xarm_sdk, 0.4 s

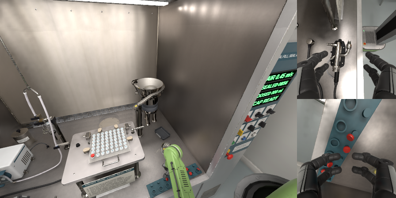R 447 -329 46, 10 -19 -98, 88 47 0, 24, tips 18 -20 130, 18 20 130, -18 20 130, -18 -20 130. L 465 412 155, -1 -50 -87, -100 1 0, 94, tips 19 55 146, 18 -55 147, -18 -55 146, -18 55 146. Base. Head -21 31. Camera 117 -31 844, 80 -31 -52, -36 -93 0
right.set_servo_cartesian([446.9, -329.1, 45.7, 180.0, 12.2, 118.3])
right.set_gripper_position(161)
right.move_thumb(18.3, -20.0, 130.4)
right.move_index(18.4, 19.8, 130.3)
right.move_middle(-18.4, 19.9, 130.5)
right.move_ring(-18.4, -19.6, 130.4)
left.set_servo_cartesian([464.6, 411.8, 155.3, 179.8, -30.1, -90.3])
left.set_gripper_position(633)
left.move_thumb(18.7, 55.1, 146.2)
left.move_index(18.4, -54.8, 146.7)
left.move_middle(-18.4, -55.5, 146.3)
left.move_ring(-18.4, 55.0, 146.3)
base.move(0.0, 0.0, 0.0)
head.move(-21.0, 31.0)

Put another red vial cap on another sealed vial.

right.set_servo_cartesian([446.8, -329.1, 25.6, 180.0, 12.2, 118.3])
right.set_gripper_position(164)
right.move_index(18.4, 19.9, 130.2)
right.move_middle(-18.4, 19.5, 130.6)
right.move_ring(-18.4, -19.3, 130.6)
left.set_servo_cartesian([465.1, 411.7, 155.1, 179.8, -30.1, -90.3])
left.set_gripper_position(635)
left.move_thumb(18.8, 55.2, 146.2)
left.move_index(18.4, -54.7, 146.8)
left.move_middle(-18.4, -56.1, 146.6)
left.move_ring(-18.4, 55.4, 146.2)
base.move(-0.1, 0.0, 0.0)
head.move(-20.9, 31.0)
